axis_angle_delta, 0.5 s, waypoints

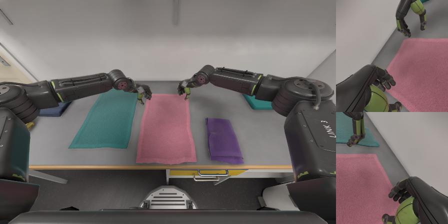R 634 -94 898, 2 2 -100, 85 53 3, 38, tips 15 20 124, 21 73 125, 4 73 126, -12 74 122, -27 75 110. L 588 131 901, 2 -2 -100, -84 54 -3, 37, tips 15 -21 124, 21 -73 125, 4 -73 125, -12 -74 122, -28 -75 109. Base. Head 0 49. Camera 102 0 1353, 66 0 -75, 0 -100 0

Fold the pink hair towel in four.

right position: 8.9 -2.4 -4.1; rotation: 0.00 0.02 -1.00 25.2; gripper: 3.8; thumb: 0.0 -0.1 0.0; index: 0.0 0.0 0.0; middle: 0.0 0.1 0.0; ring: 0.0 0.0 0.0; little: 0.0 0.0 0.0
left position: 13.0 -0.1 -4.1; rotation: 0.00 0.02 1.00 26.6; gripper: 3.7; thumb: 0.0 0.0 0.0; index: 0.0 0.0 0.0; middle: 0.0 0.0 0.0; ring: 0.0 0.0 0.0; little: 0.0 0.0 0.0
base: 0.0 0.0 0.0
head: 0.1 0.0
